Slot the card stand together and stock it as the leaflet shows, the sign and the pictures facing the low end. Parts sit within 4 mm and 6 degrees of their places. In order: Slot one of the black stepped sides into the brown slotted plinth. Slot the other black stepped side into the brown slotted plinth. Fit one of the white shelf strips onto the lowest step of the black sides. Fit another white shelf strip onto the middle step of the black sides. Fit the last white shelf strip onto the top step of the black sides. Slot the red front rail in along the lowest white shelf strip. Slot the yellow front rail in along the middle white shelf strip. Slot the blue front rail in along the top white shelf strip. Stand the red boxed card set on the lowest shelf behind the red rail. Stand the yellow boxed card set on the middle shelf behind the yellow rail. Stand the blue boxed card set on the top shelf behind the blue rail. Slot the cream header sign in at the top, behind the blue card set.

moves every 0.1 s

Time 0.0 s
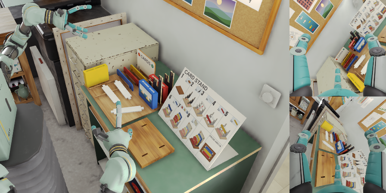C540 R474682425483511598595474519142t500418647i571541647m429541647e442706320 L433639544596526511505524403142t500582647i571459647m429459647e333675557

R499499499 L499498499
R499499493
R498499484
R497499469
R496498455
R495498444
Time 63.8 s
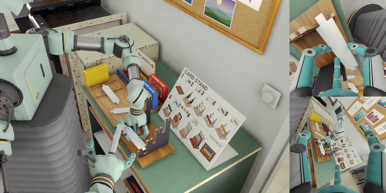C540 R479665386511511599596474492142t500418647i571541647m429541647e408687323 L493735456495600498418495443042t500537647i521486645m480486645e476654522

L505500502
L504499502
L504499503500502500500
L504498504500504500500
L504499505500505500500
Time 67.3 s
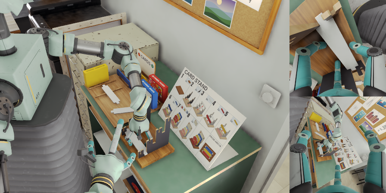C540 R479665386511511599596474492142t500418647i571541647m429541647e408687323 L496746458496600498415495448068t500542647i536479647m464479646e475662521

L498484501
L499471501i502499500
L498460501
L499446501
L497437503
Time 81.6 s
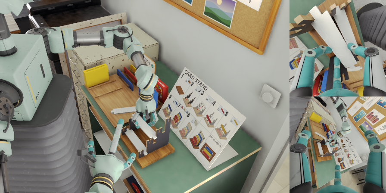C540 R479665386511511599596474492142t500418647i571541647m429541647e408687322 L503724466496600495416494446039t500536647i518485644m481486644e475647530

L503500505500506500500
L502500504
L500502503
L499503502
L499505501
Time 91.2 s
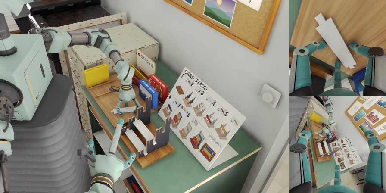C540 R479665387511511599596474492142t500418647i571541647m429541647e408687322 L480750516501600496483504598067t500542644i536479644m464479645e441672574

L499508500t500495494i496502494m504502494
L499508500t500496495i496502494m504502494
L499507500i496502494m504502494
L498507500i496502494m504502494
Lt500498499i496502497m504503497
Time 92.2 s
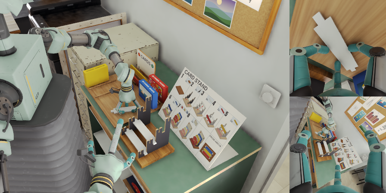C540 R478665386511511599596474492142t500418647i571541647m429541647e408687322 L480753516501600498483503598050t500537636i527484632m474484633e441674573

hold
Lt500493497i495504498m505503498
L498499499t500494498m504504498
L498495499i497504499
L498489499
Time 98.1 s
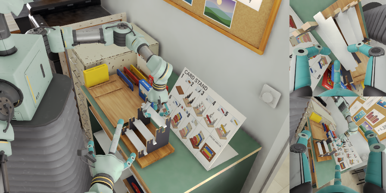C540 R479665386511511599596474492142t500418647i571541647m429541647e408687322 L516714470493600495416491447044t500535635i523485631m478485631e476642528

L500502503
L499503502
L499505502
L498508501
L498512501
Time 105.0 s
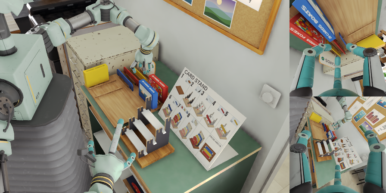C540 R479665387511511599596474492142t500418647i571541647m429541647e408687322 L497704548482593531414501449040t500531647i523487647m477487647e453631569

L482525565511501503500t500496499i493504498m507504498
L482528564511501503500t500490496i484509493m515509493
L482532562511501503500t500497500i500500499m499500500
L482536560510501503500i504498502m496498502
L483539554510501503500
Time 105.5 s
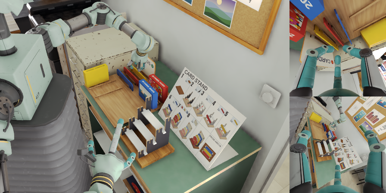C540 R479665387511512599596474492142t500418647i571541647m429541647e408687322 L490717574479587545413504451028t500524647i519489646m481489646e445639577

L485540545508501502500
L489537534506501501500i501499500
L492530522m499499500
L495520512502500500500
L497510505501500500500
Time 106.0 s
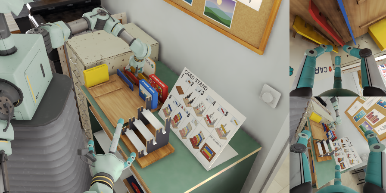C540 R479665387511512599596474492142t500418647i571541647m429541647e408687322 L487730586477583551413506451031t500524647i520488646m479488647e442647579

hold
hold
hold
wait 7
L498506501
L497514503
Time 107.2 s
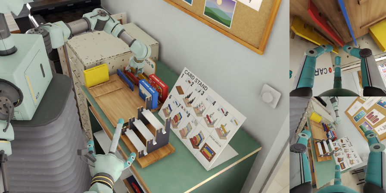C540 R479665387511512599596474492142t500418647i571541647m429541647e408687322 L487731586477583551413506451032t500524647i520488646m479488647e442648579

L495522506
L495526507
L494526507
L495522505
L496514503
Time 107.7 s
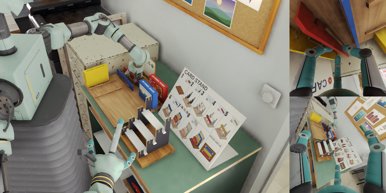C540 R479665387511512599596474492142t500418647i571541647m429541647e408687322 L485742588477583551413506451032t500524647i520488646m479488647e442653578

L497507501
hold
hold
hold
Lt500495500i497502500m504503500
Lt500494500i496502500m505503500
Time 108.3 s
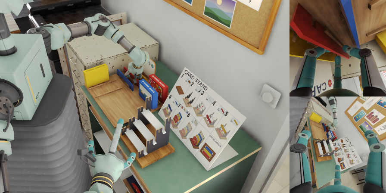C540 R479665387511512599596474492142t500418647i571541647m429541647e408687322 L485743589477583551413506451028t500521647i519489646m481489647e442654578

Lt500494500i496502500
Lt500494500i496502500m505503500
Lt500494500i496503500m505503500
Lt500494500i496503500m505503500
Lt500494500i496503500m505503500
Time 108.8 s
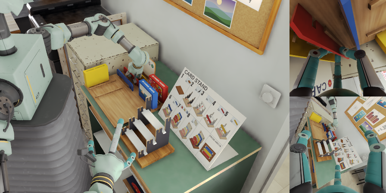C540 R479665387511512599596474492142t500418647i571541647m429541647e408687322 L485743589477583551413506451013t500513647i514492647m487493647e442654578

Lt500499499i496502500m506503499
Lt500500499i499500500m506504499
Lm506504499
Lt500495498i496503498m504503498
Lt500488495i488507494m510507493
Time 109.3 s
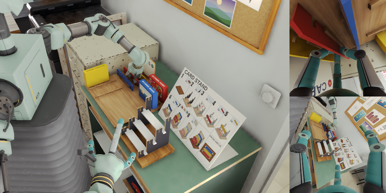C540 R479665387511512599596474492142t500418647i571541647m429541647e408687322 L485743589477583551413506451007t500513647i511494646m493494647e442654578

Lt500482491i482511488m516511487
Lt500482490i483511488m516513487
Lm516512487
Lt500484491
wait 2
L499492500
L499484500
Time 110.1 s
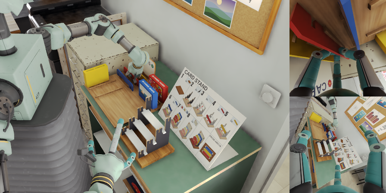C540 R479665387511512599596474492142t500418647i571541647m429541647e408687322 L485743589477583551413506451002t500511646i507494645m495494645e442654578

L498473499500501500500
L496464496499503501500
L487456486493511504500
L479452474488520507500
L470454463483529509500
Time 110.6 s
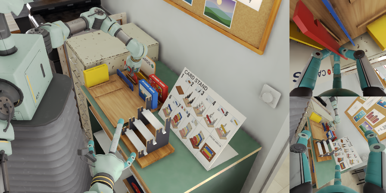C540 R479665387511511599596474493142t500418647i571541647m429541647e408687322 L482729585479585548408500460002t500511646i507495644m496495645e436647583

L467458454480534510500
L466464448480538509500
L468469444480540508500
L471473441481541507500
L473475438481542506500
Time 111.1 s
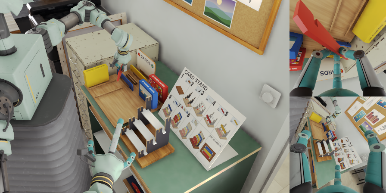C540 R478665387511511599596474492142t500418647i571541647m429541647e408687322 L470715564490594532402485513002t500511646i507495644m496495645e424641590

L476477436482542504500
L479479435483543502500
L482481434484543500500
L486483433485543499500
L490484432486543497500
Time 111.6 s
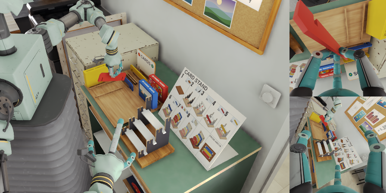C540 R479665387511511599596474492142t500418647i571541647m429541647e408687322 L462707537501599512428493569002t500511646i507495644m496495645e425640590

L494485431487543495500
L498487431488544493500
L501488431489544491500
L505489432490543490500
L509490432491543488500
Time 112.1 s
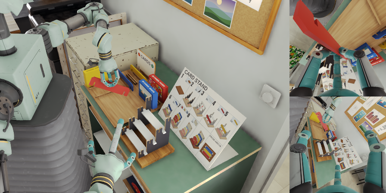C540 R479665387511511599596474492142t500418647i571541647m429541647e408687322 L462702509512599492482510598002t500511646i507495644m496495645e439641582

L513491433492542486500
L516493433492542484500
L520494435493541482500
L524496436494541481500
L528497438495540479500
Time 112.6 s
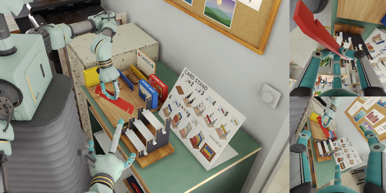C540 R479665386511511599596474492142t500418647i571541647m429541647e408687322 L470699481522594472542517589002t500511646i507495644m496495645e455647567

L531500439496539478500
L536503441496537477500t500483490i485510489m514512488
L538510445497533478500
L532528459498523483500
L521547474499513490500
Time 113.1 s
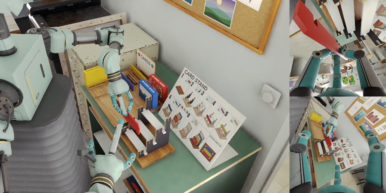C540 R479665386511511599596474492142t500418647i571541647m429541647e408687322 L484702456529584455582502557002t500511646i507495644m495495645e464660553

L510557489
L503557497
L501546502
L499533502
L499519502
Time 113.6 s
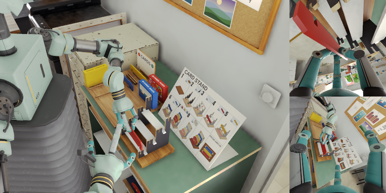C540 R479665387511511599596474492142t500418647i571541647m429541647e408687322 L487723453530583453585499553002t500511646i506494644m495495645e460676550

hold
hold
hold
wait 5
L499499502
hold
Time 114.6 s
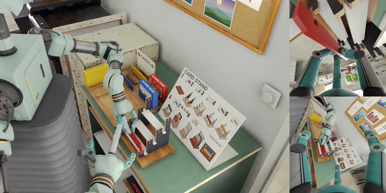C540 R479665386511511599596474492142t500418647i571541647m429541647e408687322 L487725453531583453585499553002t500511646i506494644m495495645e459678550

hold
hold
L500501501501498499500
L500504501502497499500
L500507500501497499500
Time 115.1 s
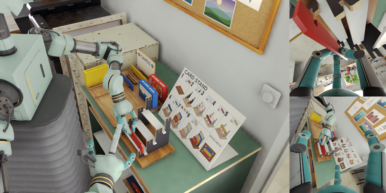C540 R479665386511511599596474492142t500418647i571541647m429541647e408687322 L487726454532583454584498554002t500511646i506494644m495495645e459678550

L499510500501498499500
L499513501m514512489
L498514501
L499513501
L499512501
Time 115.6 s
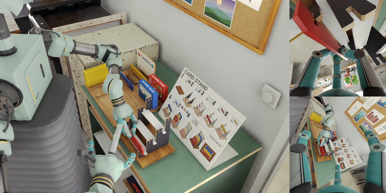C540 R479665386511511599596474492142t500418647i571541647m429541647e408687322 L487732454533583456583497556002t500511646i506494644m495494645e457682549

L499509501
L499507501
L499506501
L499506501
L499504501
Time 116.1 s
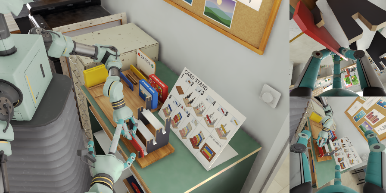C540 R479665386511511599596474492142t500418647i571541647m429541647e408687322 L487735453533583456583497556002t500511646i506494644m495494645e456684549

hold
hold
hold
L499501501
L499503501
L499505501
